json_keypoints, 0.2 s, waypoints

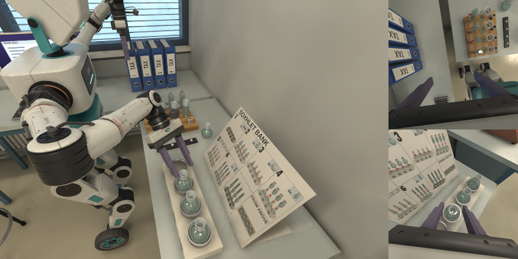R 422 -410 160, 29 -49 -82, -87 -50 0, 58. L 300 299 352, 0 0 -100, 0 -100 0, 128. Base. Camera 322 -805 672, 25 73 -63, 95 -31 2
{"right": {"points": [387.6, -350.9, 258.2, 455.8, -390.7, 159.8, 388.2, -429.8, 159.7]}, "left": {"points": [299.8, 299.3, 472.1, 299.9, 225.3, 352.2, 299.7, 373.3, 352.1]}, "base": [0.0, 0.0, 0.000]}

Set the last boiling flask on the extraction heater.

{"right": {"points": [400.1, -334.9, 289.5, 468.4, -371.4, 189.9, 401.9, -412.3, 189.9]}, "left": {"points": [299.7, 299.4, 472.1, 299.9, 225.3, 352.1, 299.7, 373.3, 352.0]}, "base": [-0.3, 0.0, 0.000]}
